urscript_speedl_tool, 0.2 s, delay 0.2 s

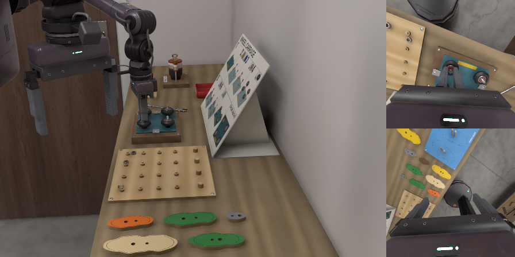R -187 259 662, 0 100 0, -77 0 -64, 110. L -163 507 1290, 0 100 0, -32 0 95, 12. Base. Camera 571, -1 39 92, 100 2 0

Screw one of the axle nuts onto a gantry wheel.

speedl(in_tool([0.000, 0.000, 0.000, 0.00, 0.00, 0.00]), a=5) # right
rq_move(0) # right
speedl(in_tool([0.000, 0.000, 0.000, 0.00, 0.00, 2.02]), a=5) # left
rq_move(233) # left
set_base([0.000, 0.000, 0.00])
